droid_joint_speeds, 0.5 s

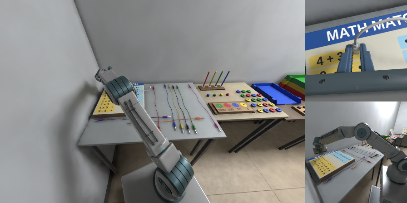R joints -21 49 -10 62 -33 43 64, 817 113 90, 59 -32 -74, -47 -88 1, 13. Torso joints 370. Base. Head -23 43. Camera 0 118 587, 67 -29 -68, -39 -92 0

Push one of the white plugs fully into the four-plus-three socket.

[-0.02, 0.06, -0.04, 0.05, -0.02, -0.09, 0.07, 1.00, 0.000, 0.000, 0.000, 0.000, 0.00, 0.00]
